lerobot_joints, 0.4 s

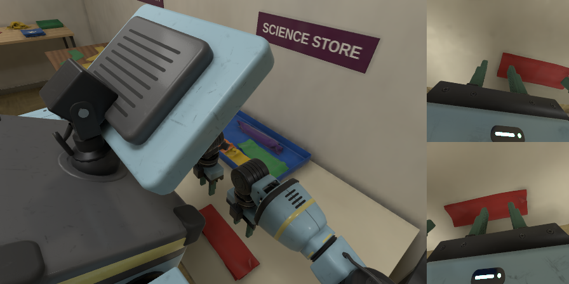R joints 104 29 -81 118 79 -98 92, 412 -89 91, 1 -2 -100, -8 -100 2, 43. L joints 119 30 -98 115 87 -83 79, 428 95 90, 0 1 -100, -10 -100 -1, 43. Torso joints 387. Base. Camera 75 -326 714, 52 59 -62, 76 -65 2
{"right_j1.pos": 104.0, "right_j2.pos": 29.2, "right_j3.pos": -81.1, "right_j4.pos": 117.9, "right_j5.pos": 79.0, "right_j6.pos": -98.4, "right_j7.pos": 91.7, "right_grip.pos": 39, "left_j1.pos": 119.2, "left_j2.pos": 30.3, "left_j3.pos": -97.9, "left_j4.pos": 115.1, "left_j5.pos": 87.3, "left_j6.pos": -83.3, "left_j7.pos": 79.2, "left_grip.pos": 39, "t1.pos": 386.5, "forward.pos": 0.0, "left.pos": 0.0, "turn_left.pos": 0.0}

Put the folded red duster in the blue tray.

{"right_j1.pos": 99.1, "right_j2.pos": 37.1, "right_j3.pos": -83.1, "right_j4.pos": 126.8, "right_j5.pos": 74.8, "right_j6.pos": -96.1, "right_j7.pos": 93.3, "right_grip.pos": 39, "left_j1.pos": 115.3, "left_j2.pos": 24.4, "left_j3.pos": -99.7, "left_j4.pos": 117.2, "left_j5.pos": 82.4, "left_j6.pos": -81.8, "left_j7.pos": 88.0, "left_grip.pos": 39, "t1.pos": 386.8, "forward.pos": 0.1, "left.pos": 0.1, "turn_left.pos": 0.0}
